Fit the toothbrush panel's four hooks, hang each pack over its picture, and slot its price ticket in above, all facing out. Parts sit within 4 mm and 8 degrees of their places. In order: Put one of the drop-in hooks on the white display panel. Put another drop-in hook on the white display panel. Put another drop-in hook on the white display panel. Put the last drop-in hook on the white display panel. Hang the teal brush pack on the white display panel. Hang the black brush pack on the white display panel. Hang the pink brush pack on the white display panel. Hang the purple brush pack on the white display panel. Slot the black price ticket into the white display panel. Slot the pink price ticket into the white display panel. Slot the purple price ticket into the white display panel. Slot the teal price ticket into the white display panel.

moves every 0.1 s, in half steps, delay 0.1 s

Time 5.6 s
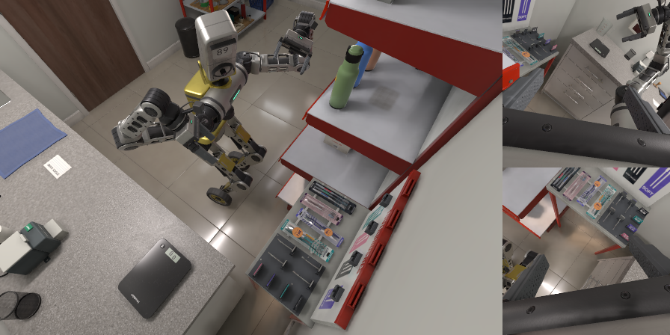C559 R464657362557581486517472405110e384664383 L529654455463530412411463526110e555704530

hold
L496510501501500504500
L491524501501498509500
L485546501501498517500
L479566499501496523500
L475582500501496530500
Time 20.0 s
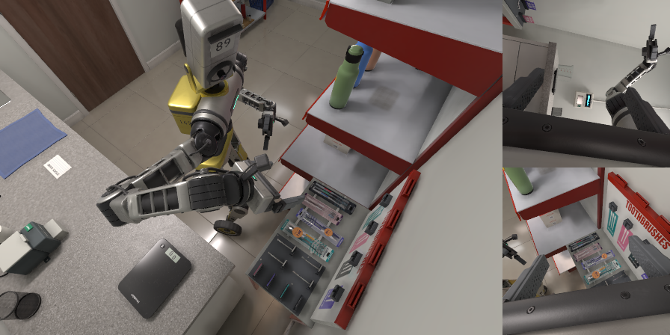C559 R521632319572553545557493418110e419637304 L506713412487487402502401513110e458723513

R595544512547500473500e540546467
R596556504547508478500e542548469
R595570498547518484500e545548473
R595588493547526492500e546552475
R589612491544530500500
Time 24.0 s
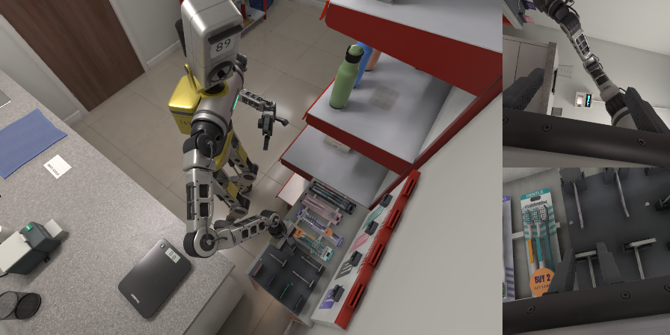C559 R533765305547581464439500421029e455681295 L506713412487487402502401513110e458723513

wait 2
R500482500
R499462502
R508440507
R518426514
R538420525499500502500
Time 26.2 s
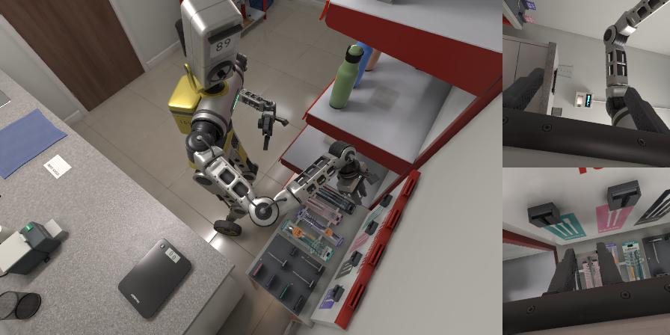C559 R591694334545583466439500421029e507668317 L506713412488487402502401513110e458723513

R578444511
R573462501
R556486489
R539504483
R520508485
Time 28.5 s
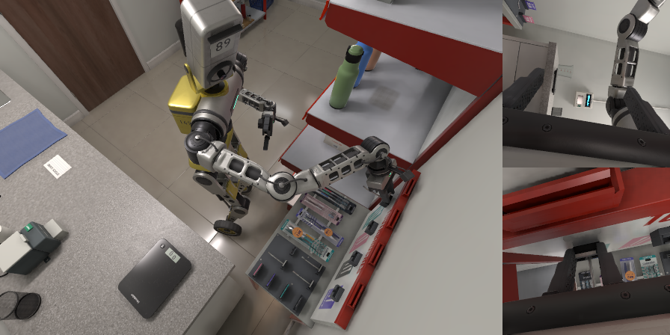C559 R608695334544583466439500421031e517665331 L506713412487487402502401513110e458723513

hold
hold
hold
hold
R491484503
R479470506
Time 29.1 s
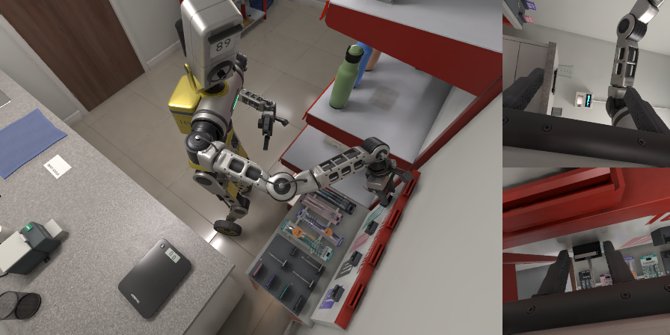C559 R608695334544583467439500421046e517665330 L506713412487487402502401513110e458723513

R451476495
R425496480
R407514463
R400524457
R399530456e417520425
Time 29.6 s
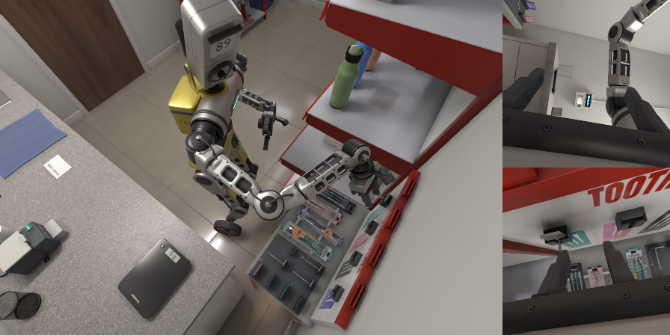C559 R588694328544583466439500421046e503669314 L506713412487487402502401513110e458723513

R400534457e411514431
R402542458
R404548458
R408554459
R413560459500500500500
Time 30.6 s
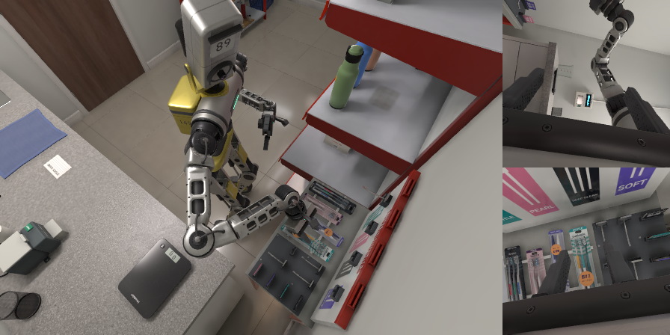C559 R541723307544583466439500421046e453669293 L506713412487487402502401513110e458723513

R426574463
R430578462
R435582462
R444582465
R457576469
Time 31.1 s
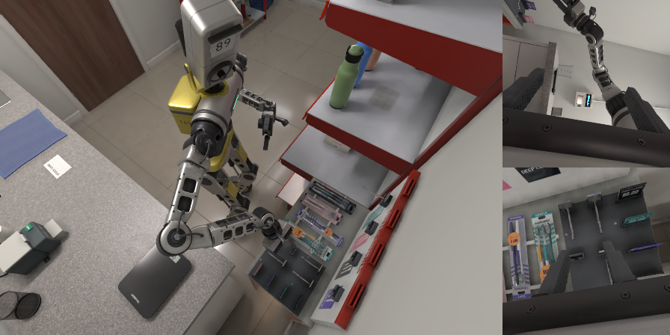C559 R523744297544583466439500421046e440663293 L506713412487487402502401513110e458723513

R477562480
R496546488
R501524496498500499500
hold
hold
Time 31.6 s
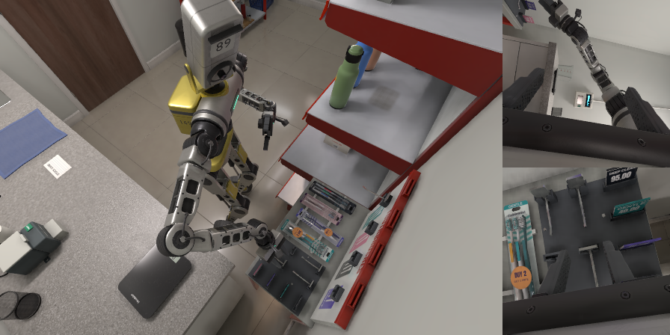C559 R520754294545583466439500421046e441666293 L506713412487487402502401513110e458723513

hold
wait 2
R506510496
R509524492
R509538492
R509542492
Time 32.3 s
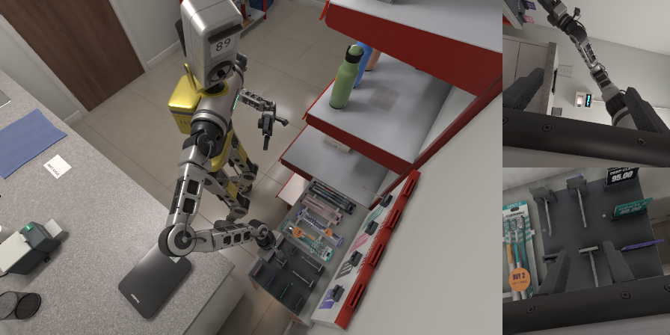C559 R521758293545582465439500421046e444669293 L506713412487487402502401513110e458723513

R507538492
R506528496
R503514499
R501504498
hold
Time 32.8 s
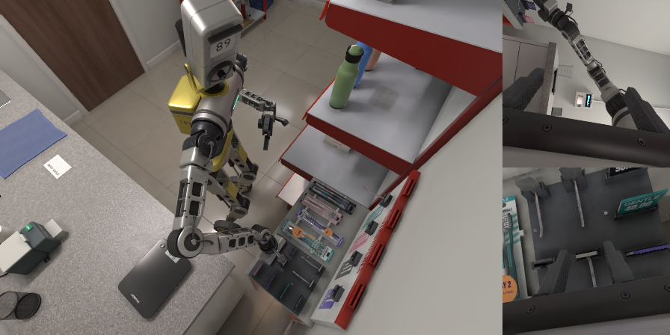C559 R523765292545583465439500421046e446673293 L506713412487487402502401513110e458723513

R500500500500500500476
hold
hold
hold
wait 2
R499482502500500500504
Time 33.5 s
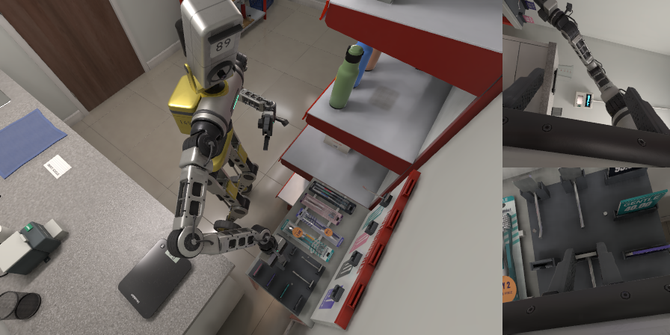C559 R523765291545582465439500421029e446673293 L506713412487487402502401513110e458723513

R501460503
R508436507
R521420513
R539414521502500501500
R556414529
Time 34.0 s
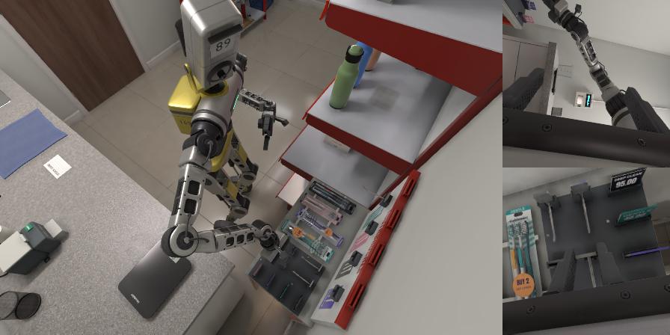C559 R526750294545583465439500421029e444667293 L506713412487487402502401513110e458723513

R565416534501500503500
R567416534
R567416534e552512500
R565416532e560510503
R566416530500500500500e566508505
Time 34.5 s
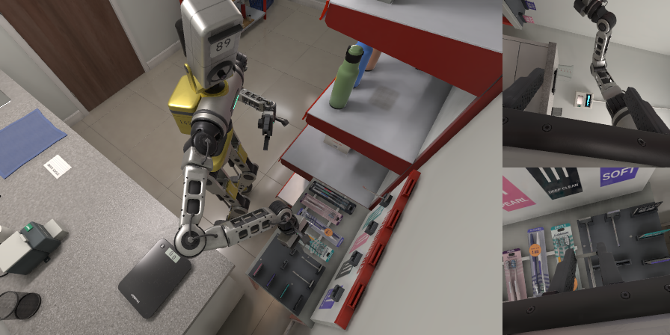C559 R543728303543584466439500421029e455670293 L506713412488487402502401513110e458722512

R568416529
R572416526
R574418524502500501500
R575422520
R579422517
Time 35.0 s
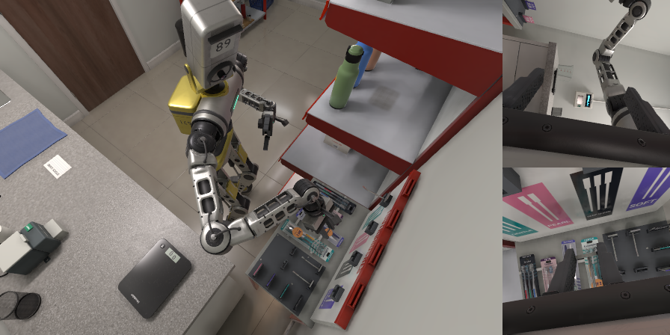C559 R562706310543584467439500421029e477671297 L506713412488487402502401513110e458723513

R580422513500500500500
R580426512
R578438505
R575454495500500500500
R559480486
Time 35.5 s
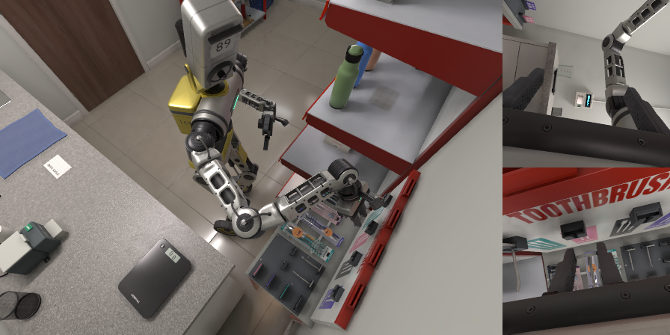C559 R583687312542585468439500421029e498664308 L506713412488487402502401513110e458723513

R540502481498500499500
R518510485
hold
hold
hold
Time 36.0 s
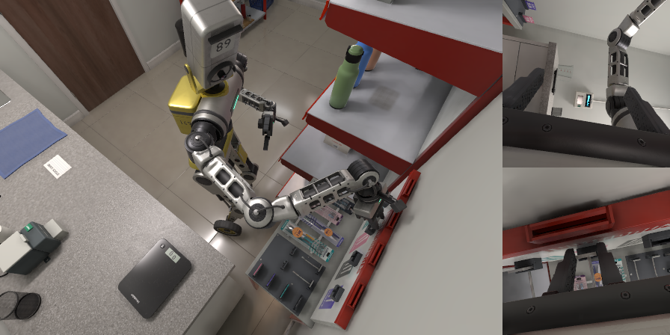C559 R590687309542585468439500421029e501664311 L506713412487487402502401513110e458723513

R502504501
R502510501502500501500
R501514503
R499518502
R500522500
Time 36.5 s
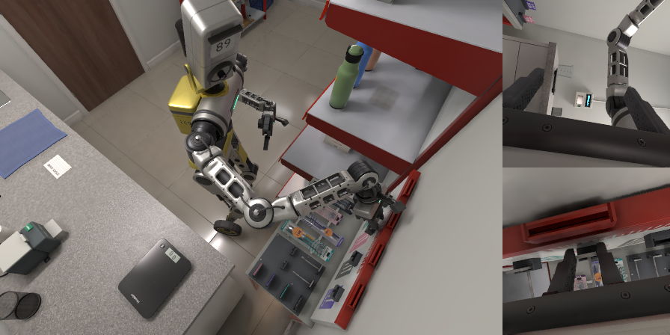C559 R590689310542585468439500421029e501665311 L506713412487487402502401513110e458723513

R500524500
R500524500
R500522500
R500512500
R500504500
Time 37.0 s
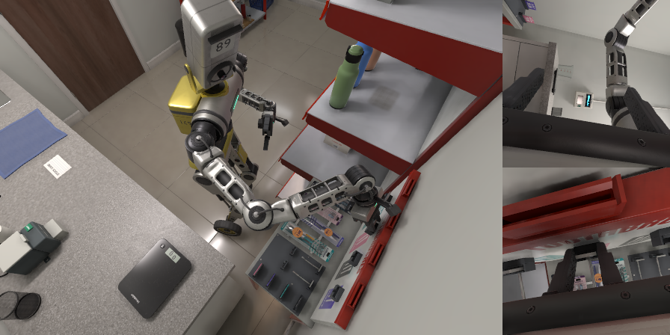C559 R590695310542585468439500421029e500667310 L506713412487487402502401513110e458723513

hold
hold
R500504500501500503517
hold
hold
hold
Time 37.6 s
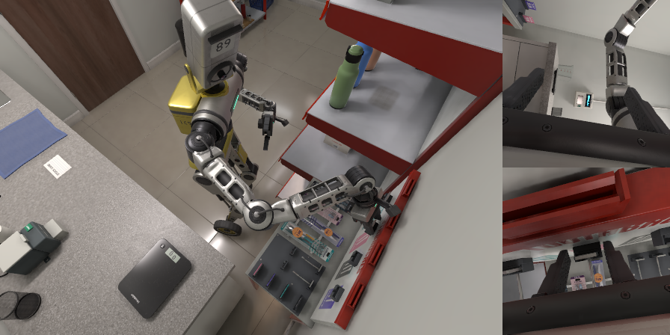C559 R590695310541586468439500421046e500667310 L506713412487487402502401513110e458723513

hold
hold
R492484504
R479470506
R453474495499500497500
R429492479497500497500e437500454
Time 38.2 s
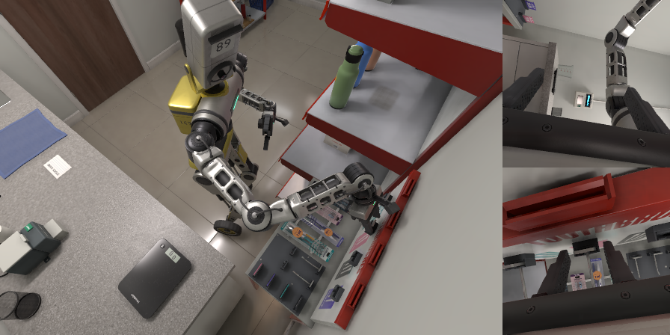C559 R585691310542585468439500421046e497666308 L506713412487487402502401513110e458723513

R423526466497500497500e416508447
R428558464499500497500
R442584466
R454594468499500497500
R459600470
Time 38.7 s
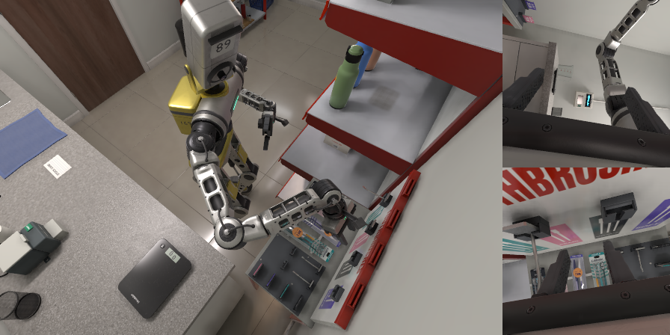C559 R568706301544583466439500421046e477671297 L506713412487487402502401513110e458723513

R459600472
R461598472
R461598470499500497500
R465600472
R471600474499500497500
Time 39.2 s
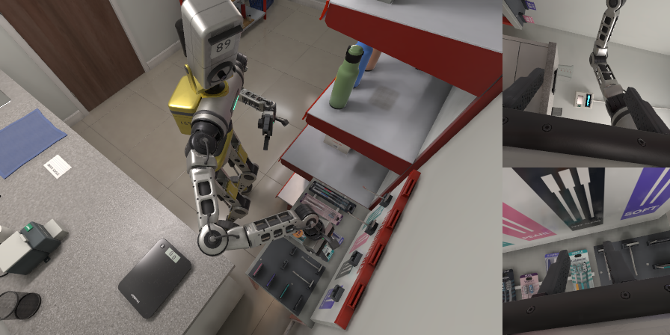C559 R558733294545582465439500421046e464676295 L506713412487487402502401513110e458723513

R482598477497500497500
R490588480
R498568487
R503544490
R504522495
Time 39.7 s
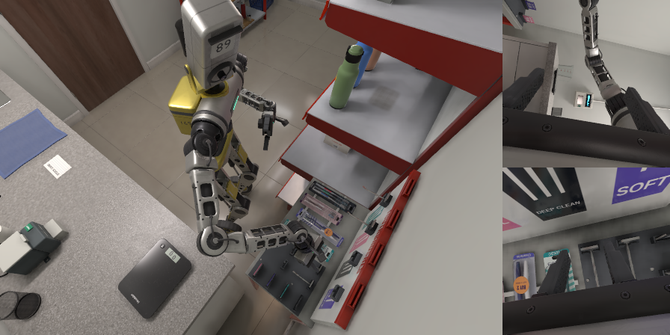C559 R555753289547581464439500421046e464682296 L506713412487487402502401513110e458723513

hold
R500500500
hold
R500502500
R503512499498500499500
R506524496
R508536494
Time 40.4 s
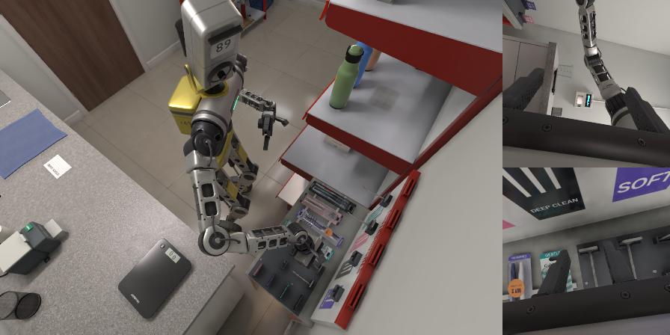C559 R556756288547581464439499421046e465684297 L506713412487487402502401513110e458723513

R509542492501502498500
R508536494
R506526496
R503514497
hold
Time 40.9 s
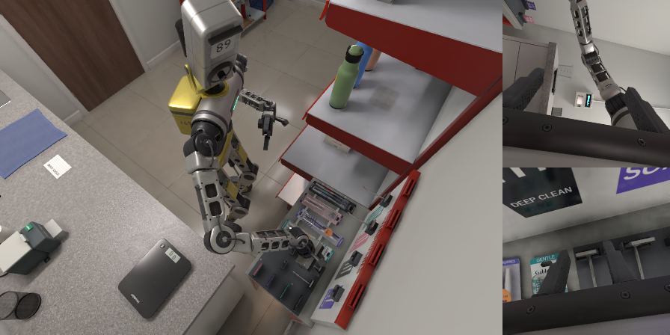C559 R558765287547580463438500421046e468688299 L506713412487487402502401513110e458723513

hold
R500498500500500500476
hold
hold
R500500500
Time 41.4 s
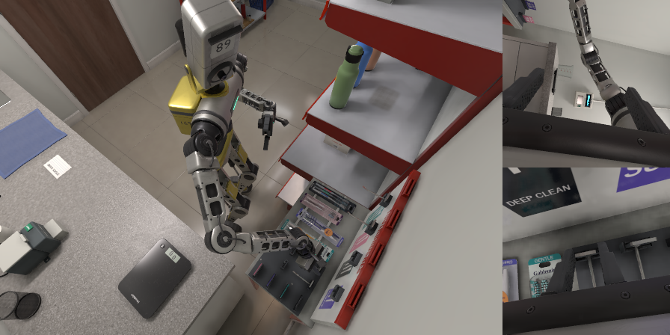C559 R558765287547580463439500421029e468688299 L506713412487487402502401513110e458723513

hold
hold
R500482500500500500504
R499460502
R499434502
R501416503
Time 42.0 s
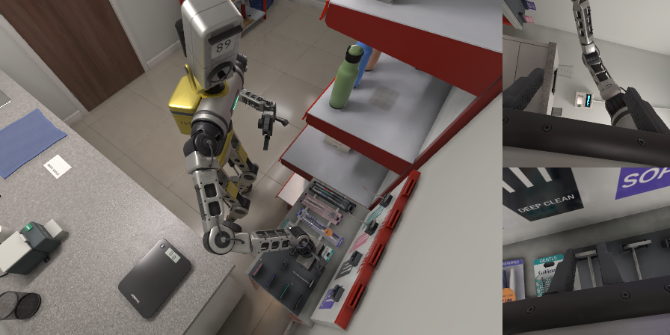C559 R558757287547580463438500421029e467685298 L506713412487487402502401513110e458723513

R503402505
R504392508499500502500
R504388508
R504388506501500503500e494462492
R506390508e500462494
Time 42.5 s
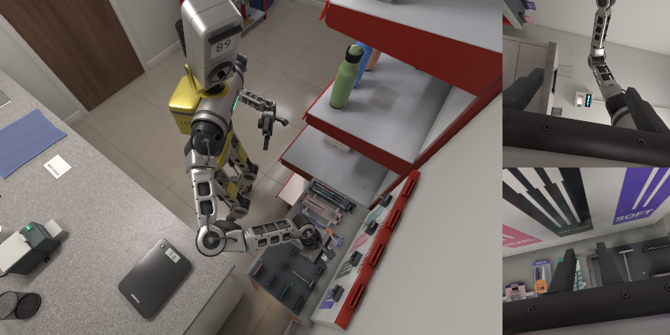C559 R559729289546581464439500421029e464675294 L506713412487487402502401513110e458723513

R506390506
R506392508502498501500
R506390508
R511390506501500503500
R520394502
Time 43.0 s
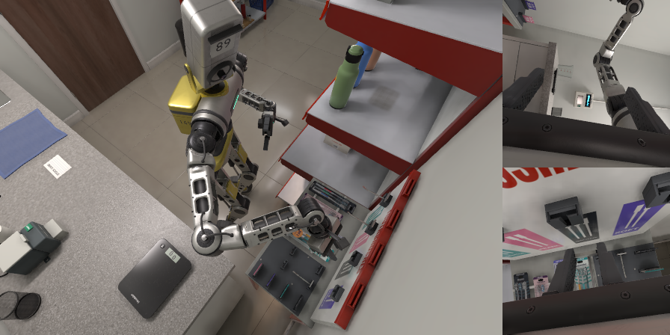C559 R561700291546582465439500421029e467668294 L506713412487487402502401513110e458723512

R537412491501500503500
R549438480
R548474476
R537500478
R519506487
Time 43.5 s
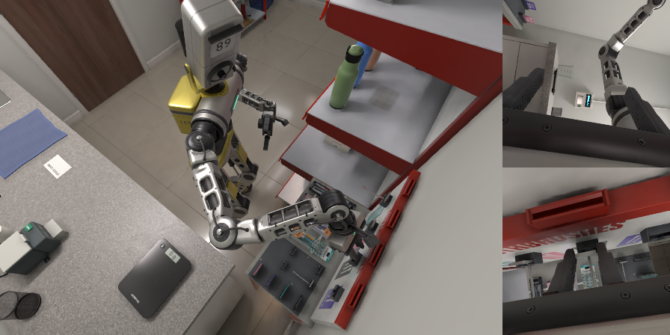C559 R571687287544583466439500421029e479665297 L506713412488487402502401513110e458723513

R506502496500500500500
hold
hold
R498504499500502500500
R498508499
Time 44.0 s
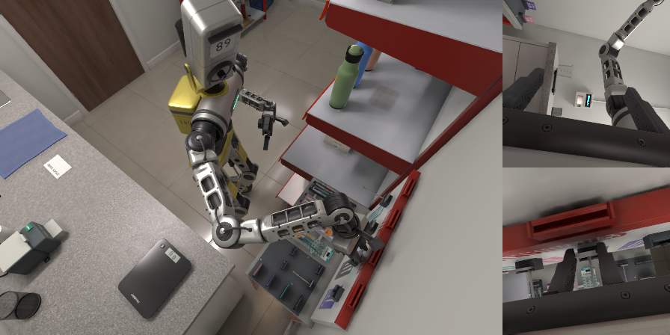C559 R572687286544583466439500421029e480665298 L506713412487487402502401513110e458723513

R499514502
R499518502
R500522500
R500524500
R500524500
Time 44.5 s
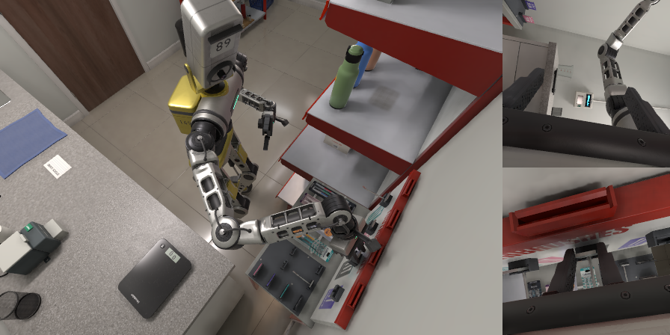C559 R572692286544583466439500421029e479667297 L506713412487487402502401513110e458723513

R500522500
R500514500
hold
hold
R500504500502500501517
hold
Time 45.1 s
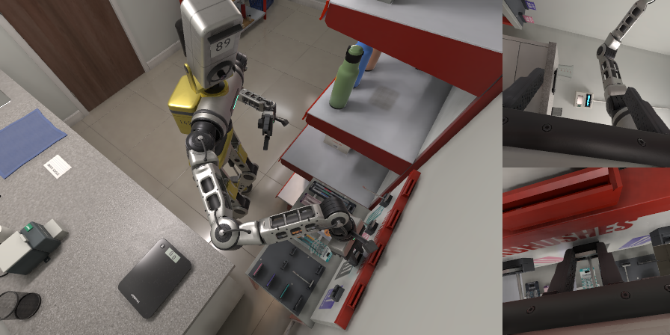C559 R572695286544583466439500421029e478668297 L506713412487487402502401513110e458723513

hold
hold
hold
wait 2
R492484506
R483472513
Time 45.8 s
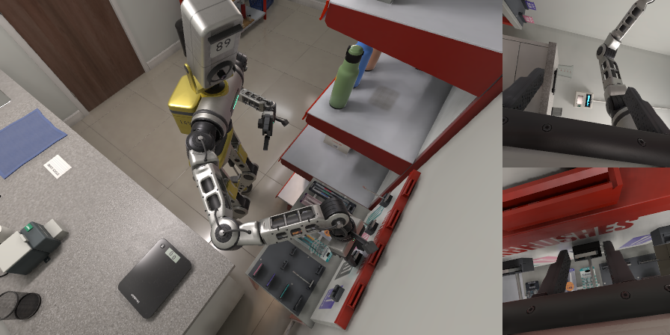C559 R572695286544583466439500421046e478668297 L506713412487487402502401513110e458723513

R461480529
R441498544
R428518552498500499500
R423532555
R424552547
